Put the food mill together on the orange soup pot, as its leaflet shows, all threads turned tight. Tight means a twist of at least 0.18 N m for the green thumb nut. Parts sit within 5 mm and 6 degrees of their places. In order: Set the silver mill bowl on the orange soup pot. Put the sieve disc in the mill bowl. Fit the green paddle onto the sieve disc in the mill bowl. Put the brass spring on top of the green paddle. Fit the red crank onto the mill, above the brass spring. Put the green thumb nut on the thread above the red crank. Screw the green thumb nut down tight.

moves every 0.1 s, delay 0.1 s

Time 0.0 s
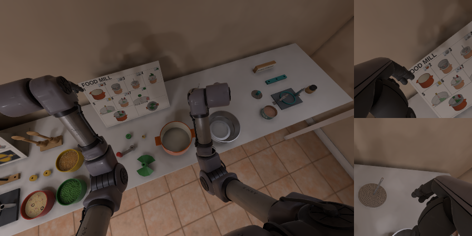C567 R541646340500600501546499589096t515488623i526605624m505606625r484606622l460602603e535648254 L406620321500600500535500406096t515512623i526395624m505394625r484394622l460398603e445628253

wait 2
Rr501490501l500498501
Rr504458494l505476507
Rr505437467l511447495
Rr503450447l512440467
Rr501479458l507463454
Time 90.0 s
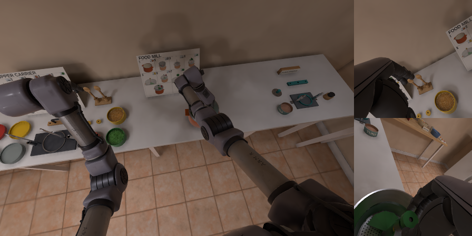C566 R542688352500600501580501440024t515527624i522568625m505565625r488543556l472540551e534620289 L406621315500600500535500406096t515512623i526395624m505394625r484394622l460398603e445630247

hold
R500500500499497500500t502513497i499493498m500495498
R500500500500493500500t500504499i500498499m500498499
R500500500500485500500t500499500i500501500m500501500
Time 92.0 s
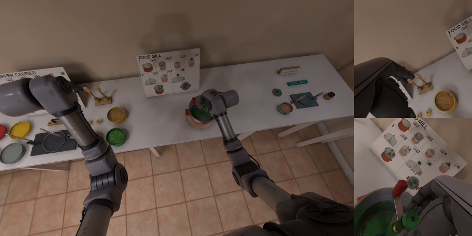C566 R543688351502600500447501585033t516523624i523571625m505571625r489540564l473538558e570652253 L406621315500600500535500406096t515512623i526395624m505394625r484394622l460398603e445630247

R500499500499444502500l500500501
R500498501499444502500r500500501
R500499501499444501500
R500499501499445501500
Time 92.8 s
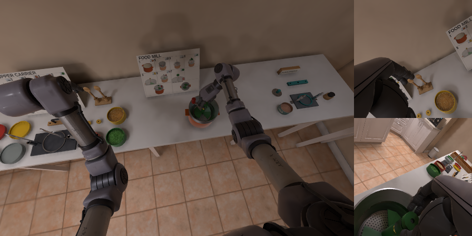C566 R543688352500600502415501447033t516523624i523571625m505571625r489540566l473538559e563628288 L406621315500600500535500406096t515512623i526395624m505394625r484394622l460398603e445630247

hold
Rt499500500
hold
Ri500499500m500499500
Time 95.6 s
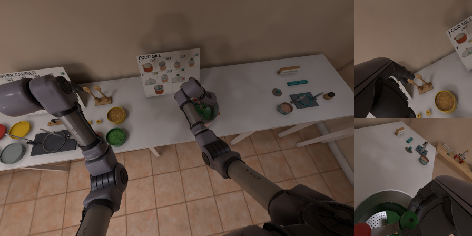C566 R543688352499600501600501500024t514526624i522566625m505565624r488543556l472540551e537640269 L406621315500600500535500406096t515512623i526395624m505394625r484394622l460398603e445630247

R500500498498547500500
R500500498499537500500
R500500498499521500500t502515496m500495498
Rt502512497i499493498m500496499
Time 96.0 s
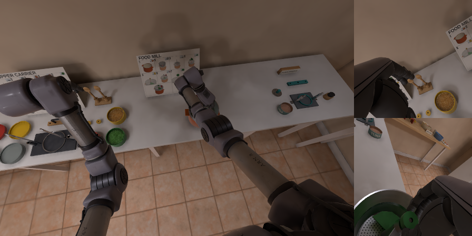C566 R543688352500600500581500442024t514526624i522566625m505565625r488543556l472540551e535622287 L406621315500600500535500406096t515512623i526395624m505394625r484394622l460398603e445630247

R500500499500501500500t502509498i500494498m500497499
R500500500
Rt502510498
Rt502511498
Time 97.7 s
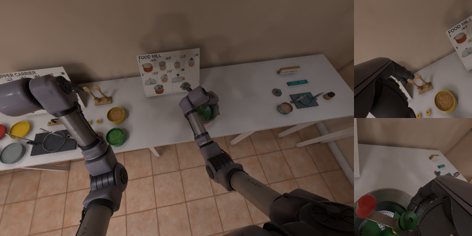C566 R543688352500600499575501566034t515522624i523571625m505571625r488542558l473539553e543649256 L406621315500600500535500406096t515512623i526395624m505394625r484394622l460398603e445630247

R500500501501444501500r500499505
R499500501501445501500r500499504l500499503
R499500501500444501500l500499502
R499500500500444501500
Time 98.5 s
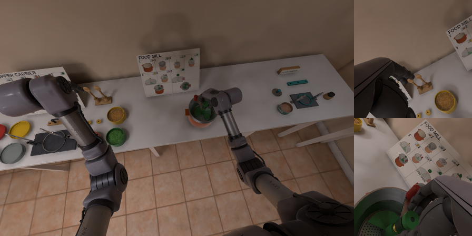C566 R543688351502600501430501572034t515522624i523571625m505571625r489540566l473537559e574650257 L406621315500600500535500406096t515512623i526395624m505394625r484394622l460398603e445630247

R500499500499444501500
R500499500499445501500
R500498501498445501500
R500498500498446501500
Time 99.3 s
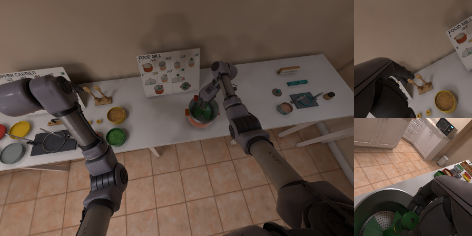C566 R543688351500600501422500437034t515522624i523571625m505571625r489540566l473537559e560625291 L406621315500600500535500406096t515512623i526395624m505394625r484394622l460398603e445630247

R500500499
hold
hold
R500500500500502500500t500502500i500498500m500499500
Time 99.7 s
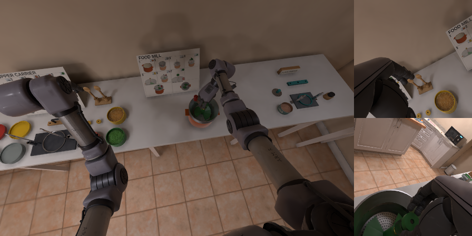C566 R543688351500600500427500432034t515522624i523571625m505571625r489540566l473537559e558622293 L406621315500600500535500406096t515512623i526395624m505394625r484394622l460398603e445630247

R500500500500506500500t500505500i500495500m500496500
R500500500500515500500
R500501499500525500500t501500500i500496500m500496500
R499501499500538500500t501504499i500499500m500499500
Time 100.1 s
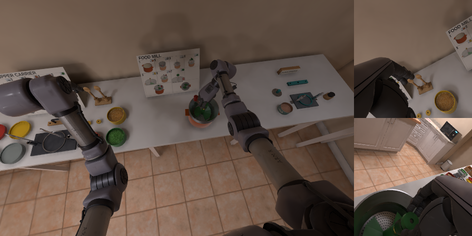C566 R543688352500600500420500440028t514524625i522567625m505568625r489540566l473537559e561625291 L406621315500600500535500406096t515512623i526395624m505394625r484394622l460398603e445630247

R499501499500549500500t502513497i500495498m500496498r500500498l500501498
R499500499500554501500t502522494i499491497m500493497r500500497l500500497
R498500500500557501500t502522493i499490496m500491496
R498500501500556501500t503522493i499488497m500489496r500500497l500500498
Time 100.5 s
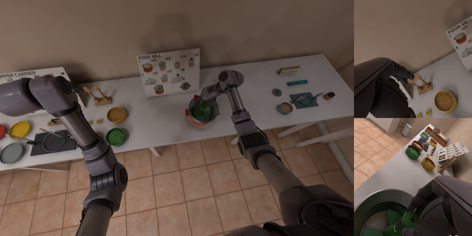C566 R543688351501600500400501500025t514527624i522566625m505567625r489540564l473538558e574640275 L406621315500600500535500406096t515512623i526395624m505394625r484394622l460398603e445630247

R497500501501557501500r500500497l500500498
R498500501501556500500l500500498
R499500502501556500500t503521494i499489497r500501497l500500498
R500500502501555500500t503519494i499490497m500490497l500501498
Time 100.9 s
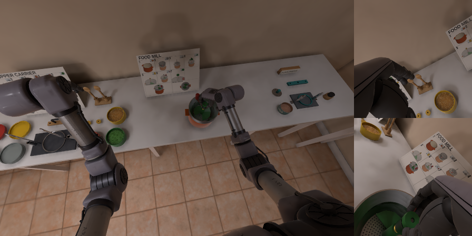C566 R542688351500600499432501573024t514527624i522566625m505567625r489540560l473537555e574650257 L406621315500600500535500406096t515512623i526395624m505394625r484394622l460398603e445630247

R500500502500556499500t503518495i499491497m500491497r500501497l500501498
R499500502500557499500t503516496m500492498l500501498
R499500502500556498500t503515496i499492498r500501498
R500500502500555498500m500493497l500501499
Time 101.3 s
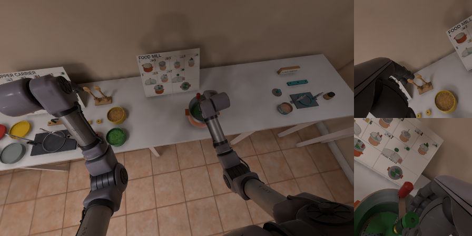C566 R542688352499600499506501600024t514527624i522566625m505567625r488541557l473538553e557653249 L406621315500600500535500406096t515512623i526395624m505394625r484394622l460398603e445630247

R500500502500557498500i499493498r500501499l500501499
R500500501500556499500t502514496
R501500501500556499500m500494498l500501499
R501500501499557499500t502515496m500493498
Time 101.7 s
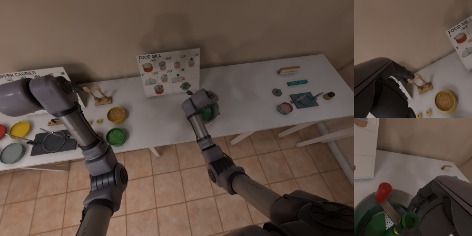C566 R542688352499600500576501565025t514527624i522566625m505567624r488543556l472540551e542648257 L406621315500600500535500406096t515512623i526395624m505394625r484394622l460398603e445630247

R501500501499557499500t503518495i499492498m500493498
R501500500499556499500t503519495i499491498m500492498
R501499499498554499500m500492497
R502499499498547499500m500491497
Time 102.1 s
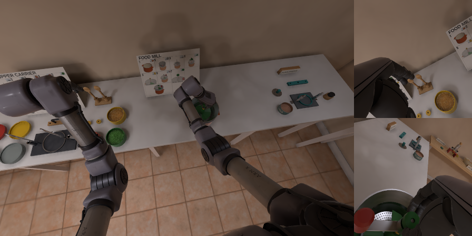C566 R543688353499600501600501490024t514527624i522566625m505567625r488543556l472540551e536635275 L406621315500600500535500406096t515512623i526395624m505394625r484394622l460398603e445630247

R502499499499537500500t503518495
R501499498499522500500t503517496i499492498m500492498
Rt503516496m500493498
Rt503515496i499493498
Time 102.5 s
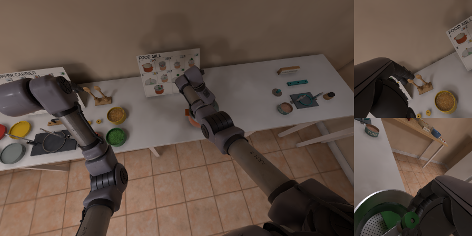C566 R543688353500600501580500441024t514527624i522566625m505567625r488543556l472540551e534618290 L406621315500600500535500406096t515512623i526395624m505394625r484394622l460398603e445630247

Rt503514497
Rt502510498i500495499m500495498
R500500500500497500500t500503499i500498499m500498499
R499500500500493500500t499500500i500501500m500501500
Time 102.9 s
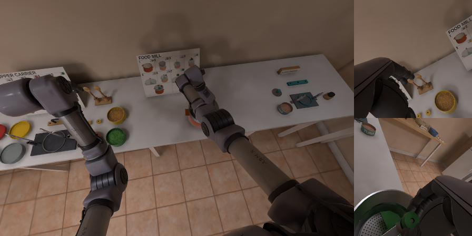C566 R543688352500600500580500440025t514526624i522566625m505567625r488543556l472540551e534617291 L406621315500600500535500406096t515512623i526395624m505394625r484394622l460398603e445630247

R499500500500485500500
R499500500500475500500t500499500i500501500m500501500
R499501500500462500500m500501500
R499501500500451500500t500497500i500502500m500503500
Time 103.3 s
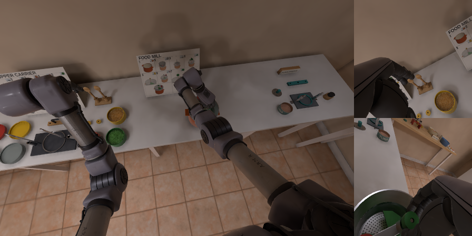C566 R543688353500600500591500458028t514525624i522568626m505568625r488543556l472540551e535626285 L406621315500600500535500406096t515512623i526395624m505394625r484394622l460398603e445630247

R499501499500446500500i500503500m500504500
R500500499501444500500
R500500499501444500500i500502500m500501500r500498504l500498503
R500500499501443500500t501500500m500499500r500499505l500499504
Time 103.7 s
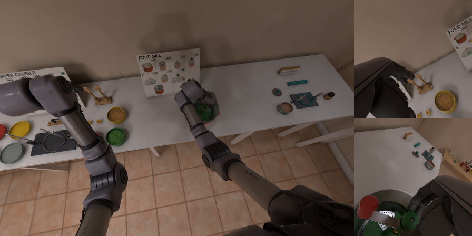C566 R542688352499600499595501530034t514522624i523571625m505572625r488543556l472540551e538643265 L406621315500600500535500406096t515512623i526395624m505394625r484394622l460398603e445630247

R500500500501443500500r500499505l500499504
R500500500501444500500r500499506l500499505
R500500500501444501500r500499505l500499504
R500500500500444501500l500499504
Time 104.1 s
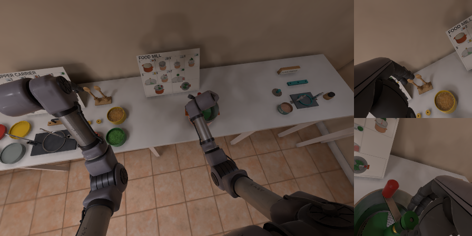C566 R542688352501600499543500590034t515522624i523572626m505571625r489541562l473539556e548652251 L406621315500600500535500406096t515512623i526395624m505394625r484394622l460398603e445630247

R500500500500445501500r500500502
R500500500500445501500
R500500500500443502500
R500499501500443502500
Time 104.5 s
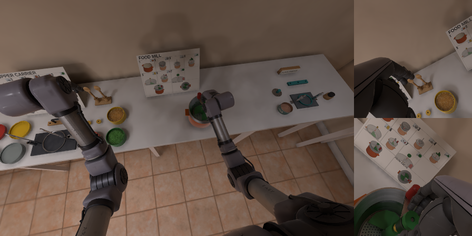C566 R543688351502600500465501594034t515522624i523572626m505571625r489540566l473538559e566653251 L406621315500600500535500406096t515512623i526395624m505394625r484394622l460398603e445630247

R500499501500444502500
R500499501499445501500
R501499501499444501500
R501498501499443501500
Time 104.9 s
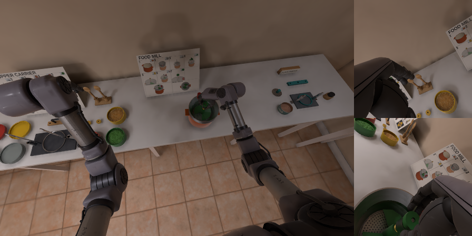C566 R543689351502600501408501539034t515522624i523572626m505571625r489540566l473538560e577646265 L406621315500600500535500406096t515512623i526395624m505394625r484394622l460398603e445630247

R501499501499444501500
R499498501498446501500
R499498500498454500500
R499498499499464500500
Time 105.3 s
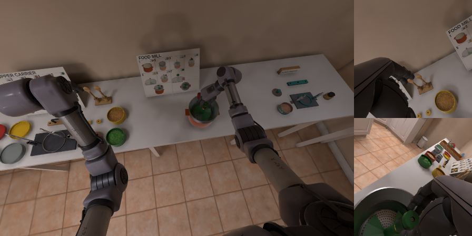C566 R543689352500600501408501460034t515522624i523572626m505571625r489540566l473538560e567632285 L406621315500600500535500406096t515512623i526395624m505394625r484394622l460398603e445630247

R499499499499479500500
R499498500499492500500
R500499499
hold
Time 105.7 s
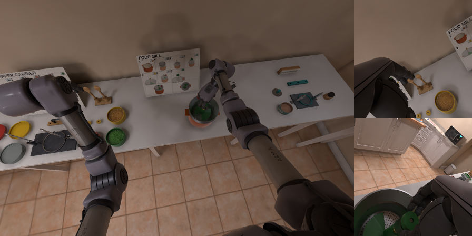C566 R543688352499600500427500432034t515522624i523572626m505571625r489540566l473538560e558621294 L406621315500600500535500406096t515512623i526395624m505394625r484394622l460398603e445630247

hold
R500500500500502499500t500502500i500498500m500498500
R500500500500506500500t500505500i499494500m500495500
R500500500500515500500t500505500m500495500
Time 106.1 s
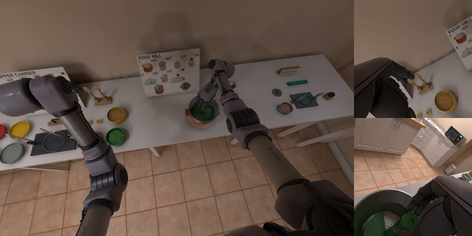C566 R543688352500600500426500432034t515523624i523571626m505571625r489540566l473538560e558621294 L406621315500600500535500406096t515512623i526395624m505394625r484394622l460398603e445630247

R500500501500524500500t500502500i500499500m500500499
R499501500500538500500t501507498i500498499m500499499r500500499l500500499
R500501500500549500500t502515496i500494498m500495498r500500497l500500497
R500501498500554501500t503520494i499490497m500492497
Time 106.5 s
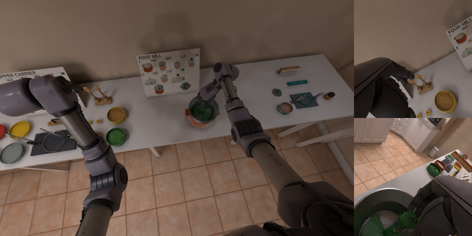C566 R543688352501600500408501462028t514525625i522568626m505568624r489540566l473538559e566631285 L406621316500600500535500406096t515512623i526395624m505394625r484394622l460398603e445630247

R499500499500557501500t503521494i499488497m500491497r500500497l500500497
R499500500500557501500r500500497l500500498
R499500500501555501500t504521493i499486496m500491497l500500498
R499500500501555500500t504520494r500500497l500500498
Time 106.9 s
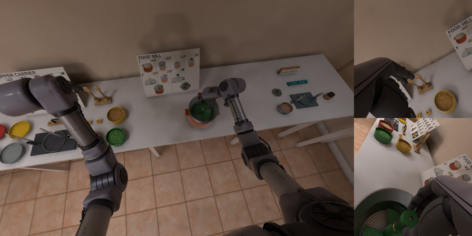C566 R543688352501600499408501540024t514528624i522568625m505565624r489540562l473538556e577645266 L406621315500600500535500406096t515512623i526395624m505394625r484394622l460398603e445630247

R499500500501557500500t504519495i499488497m500493498l500501498
R499500501501557500500t504518495r500501497l500501498
R499500501501556499500t504517495i499489497m500494498r500501497l500501498
R499500501500557499500t503515496i499491498m500495499l500501498
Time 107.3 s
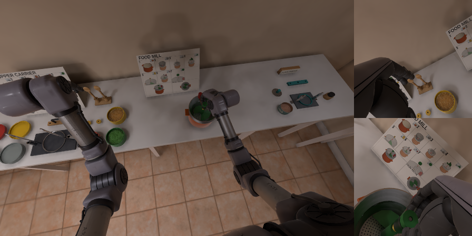C566 R543688352499600499465501594024t514528624i522567625m505565624r488541559l473538553e567653252 L406621315500600500535500406096t515512623i526395624m505394625r484394622l460398603e445630247

R499500501500556499500t503514497m500496499r500501498
R500500501500555498500t502513497l500501499
R500501501500556498500t502512497i499491498m500497499r500502499
R499501501500556498500t502511497i499493498r500501500
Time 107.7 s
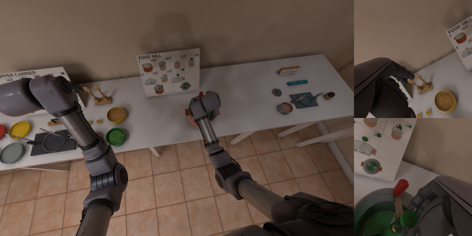C566 R543688352498600500544501590024t515527624i522568625m505565625r488542556l472539551e549652251 L406621315500600500535500406096t515512623i526395624m505394625r484394622l460398603e445630247

R499500500499556499500m500498499
R500500500499555499500t502510497
R500500500499555499500t502512497i499492498m500497499
R500500500499557499500t502514497m500496499
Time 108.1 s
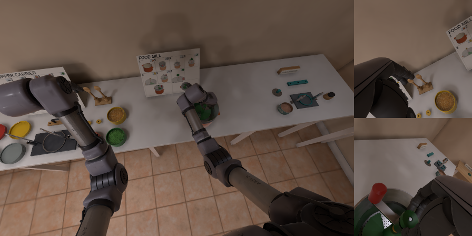C566 R543688352498600501595501531025t515526624i522567625m505565624r488543556l472540551e538643264 L406621315500600500535500406096t515512623i526395624m505394625r484394622l460398603e445630247

R500500500499554499500t503517495i499490497m500495498
R501499500498548499500t503518495
R501499499498537500500t504517495
R501499499499522500500
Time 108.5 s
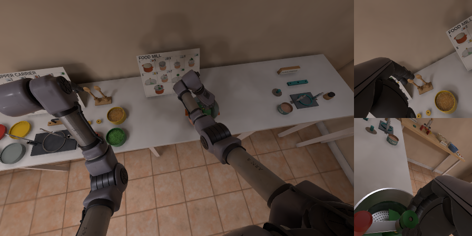C566 R542689352500600501590501456024t514527624i522567625m505565624r488543556l472540551e534626284 L406621315500600500535500406096t515512623i526395624m505394625r484394622l460398603e445630247

hold
Rt503512497i499493498m500497499
hold
Rt502509498i499494499m500498499
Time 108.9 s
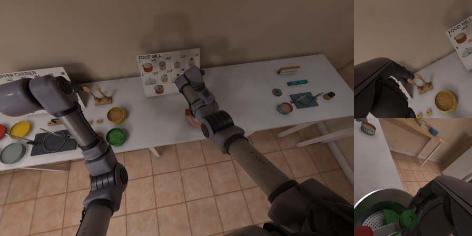C566 R543688352500600500580500440024t515527624i522567625m505565624r488543556l472540551e534619290 L406621315500600500535500406096t515512623i526395624m505394625r484394622l460398603e445630247

R500500500500497500500t500503500i500498500m500499500
R501500500500493500500t499500500i500500499m500500499
R501500499500485500500t500499500i500501500m500501500
R501500499500476500500
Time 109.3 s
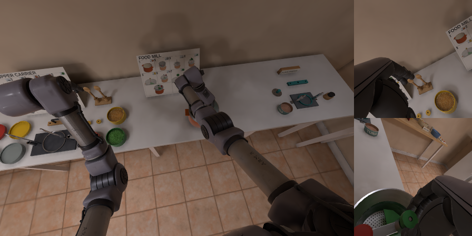C566 R543688352500600500583500444026t515526624i522568625m505565624r488543556l472540551e534621289 L406621315500600500535500406096t515512623i526395624m505394625r484394622l460398603e445630247

R500501499500462500500i500501500m500501500
R500501500500451500500t500499500i500502500m500502500
R501501499500446499500t500498500m500502500
R502500500501445499500m500502500
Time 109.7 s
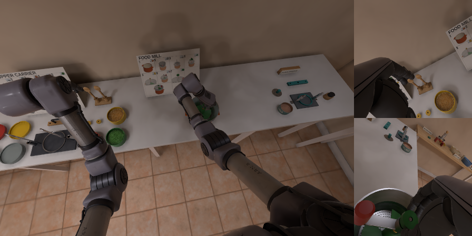C566 R543688352499600500600501492029t515524624i523570625m505567624r488543556l472540551e536636274 L406621315500600500535500406096t515512623i526395624m505394625r484394622l460398603e445630247

R501500501501444500500m500502501r500498504l500499503
R500501501501443500500m500502501r500498506l500499504
R500500501501444500500m500502501r500498506l500499504
R500500501500444501500r500499505l500499504
